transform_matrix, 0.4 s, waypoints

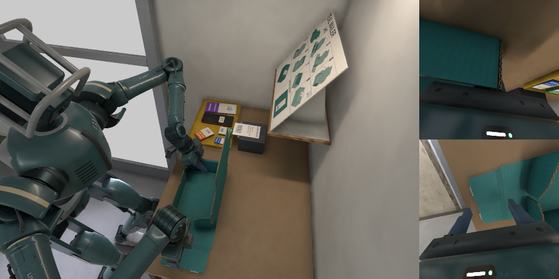R 433 -189 860, 1 5 -100, 6 100 5, 80. L 448 157 821, 51 -3 -86, 6 100 0, 9. Base. Camera 565 -461 1637, -10 69 -72, 99 15 0
right matrix: -0.998 0.062 0.014 0.433 0.062 0.997 0.053 -0.189 -0.010 0.054 -0.998 0.860; gripper: 0.080
left matrix: -0.861 0.060 0.505 0.448 0.049 0.998 -0.034 0.157 -0.507 -0.005 -0.862 0.821; gripper: 0.009
base: 0.000 0.000 0.000

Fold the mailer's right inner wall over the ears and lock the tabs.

right matrix: -0.998 0.062 0.012 0.437 0.063 0.997 0.053 -0.191 -0.009 0.053 -0.999 0.843
left matrix: -0.851 0.058 0.523 0.446 0.048 0.998 -0.032 0.158 -0.524 -0.002 -0.852 0.807; gripper: 0.008
